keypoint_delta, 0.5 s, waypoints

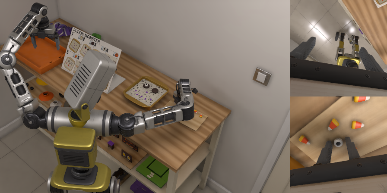R 272 1454 1448, 0 100 0, 56 0 -83, 35. L -472 1023 1456, 0 100 0, 100 0 -7, 110. Base. Camera 1477, 3 68 73, 100 -4 0

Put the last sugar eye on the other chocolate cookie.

R500499500511499484489499516 L500500500 B500500500
